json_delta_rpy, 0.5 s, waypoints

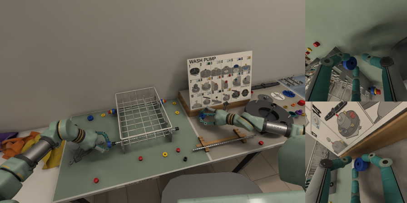R 599 -148 903, 64 62 -46, -34 -32 -89, 32, tips 0 -20 145, 24 11 146, -23 10 146. L 432 412 907, 19 -44 -88, -9 88 -46, 34, tips 0 25 147, 22 -12 146, -22 -13 146. Base. Camera 42 176 1571, 72 -3 -69, -6 -100 -2

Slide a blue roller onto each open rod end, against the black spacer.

{"right": {"position": {"x": -36.5, "y": 36.7, "z": 8.2}, "rotation": {"roll": -22.1, "pitch": 27.2, "yaw": -36.1}, "grip": 0.23, "thumb": {"thumb_x": 0.0, "thumb_y": -4.3, "thumb_z": 2.2}, "index": {"index_x": -4.0, "index_y": 2.6, "index_z": 0.5}, "middle": {"middle_x": 3.1, "middle_y": 3.7, "middle_z": 0.4}}, "left": {"position": {"x": -0.1, "y": 0.2, "z": 0.0}, "grip": 0.14, "thumb": {"thumb_x": 0.0, "thumb_y": 0.0, "thumb_z": -0.4}, "index": {"index_x": -9.1, "index_y": 1.5, "index_z": -2.8}, "middle": {"middle_x": 9.0, "middle_y": 1.1, "middle_z": -2.2}}}
